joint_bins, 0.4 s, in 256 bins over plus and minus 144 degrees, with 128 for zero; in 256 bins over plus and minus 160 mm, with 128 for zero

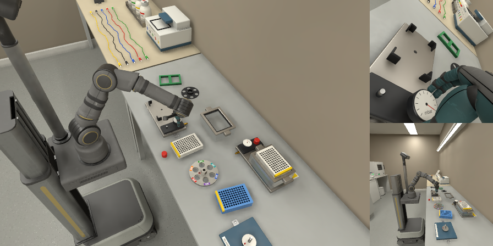R joints -13 28 -42 98 57 77 -120, 468 -46 910, 0 0 -100, 32 95 0, 53, tips 13 7 105, 17 72 105, 4 72 105. Torso joints 474. Base. Camera 117 -798 1820, 30 59 -75, 89 -45 1

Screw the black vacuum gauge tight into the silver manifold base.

128 131 128 124 127 132 123 167 128 128 128 128 128 128 128 128 128 128 128 128 128
